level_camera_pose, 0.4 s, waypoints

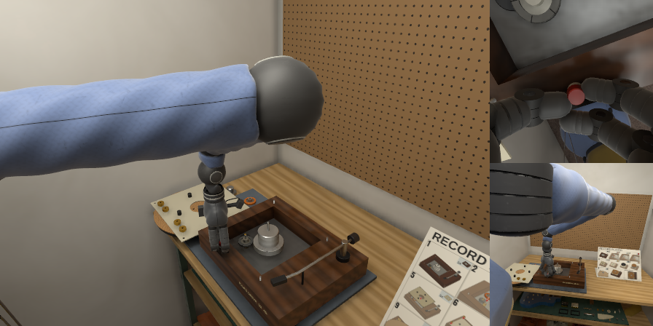R -115 699 790, -1 100 1, 18 1 -98, 0, tips 0 -11 158, 15 18 162, -15 0 156. Base. Camera 796, -2 47 88, 100 5 0
R471675447499600501518501402000t500500500i500500500m500500500 B500500500

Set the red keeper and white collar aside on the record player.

R471676447500600501517501402000t500515490i500479488m500495497
